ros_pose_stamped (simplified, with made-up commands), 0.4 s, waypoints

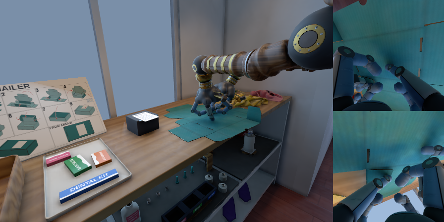R 713 -52 27, 31 45 -84, 47 69 55, 13, tips 0 1 178, 34 0 132, 0 34 132, -34 0 132. L 624 42 20, 2 -30 -96, -58 78 -25, 14, tips 0 -1 178, 34 0 132, 0 -34 132, -34 0 132. Base. Camera 117 631 305, 81 -50 -30, -54 -84 -6
right_pose: {position: {x: 0.7130, y: -0.0516, z: 0.0274}, orientation: {x: 0.281, y: 0.916, z: 0.273, w: 0.084}}
right_gripper: {position: 0.0135}
right_thumb: {thumb_x: 0.0000, thumb_y: 0.0011, thumb_z: 0.1783}
right_index: {index_x: 0.0340, index_y: -0.0001, index_z: 0.1319}
right_middle: {middle_x: 0.0001, middle_y: 0.0341, middle_z: 0.1322}
right_ring: {ring_x: -0.0343, ring_y: 0.0001, ring_z: 0.1320}
left_pose: {position: {x: 0.6240, y: 0.0423, z: 0.0199}, orientation: {x: 0.301, y: -0.942, z: 0.145, w: 0.038}}
left_gripper: {position: 0.0136}
left_thumb: {thumb_x: 0.0000, thumb_y: -0.0008, thumb_z: 0.1777}
left_index: {index_x: 0.0343, index_y: -0.0003, index_z: 0.1321}
left_middle: {middle_x: 0.0002, middle_y: -0.0340, middle_z: 0.1323}
left_ring: {ring_x: -0.0342, ring_y: -0.0002, ring_z: 0.1318}
base: {forward: 0.0000, left: 0.0000, turn_left: 0.000}

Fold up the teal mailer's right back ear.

right_pose: {position: {x: 0.7064, y: -0.0845, z: 0.0836}, orientation: {x: 0.281, y: 0.916, z: 0.273, w: 0.084}}
right_gripper: {position: 0.0147}
right_thumb: {thumb_x: 0.0000, thumb_y: -0.0007, thumb_z: 0.1787}
right_index: {index_x: 0.0343, index_y: 0.0001, index_z: 0.1321}
right_middle: {middle_x: 0.0001, middle_y: 0.0339, middle_z: 0.1325}
right_ring: {ring_x: -0.0335, ring_y: 0.0000, ring_z: 0.1327}
left_pose: {position: {x: 0.6210, y: 0.0424, z: 0.0103}, orientation: {x: 0.302, y: -0.942, z: 0.141, w: 0.042}}
left_gripper: {position: 0.0328}
left_thumb: {thumb_x: 0.0000, thumb_y: 0.0182, thumb_z: 0.1868}
left_index: {index_x: 0.0344, index_y: -0.0003, index_z: 0.1321}
left_middle: {middle_x: 0.0000, middle_y: -0.0341, middle_z: 0.1331}
left_ring: {ring_x: -0.0345, ring_y: -0.0004, ring_z: 0.1317}
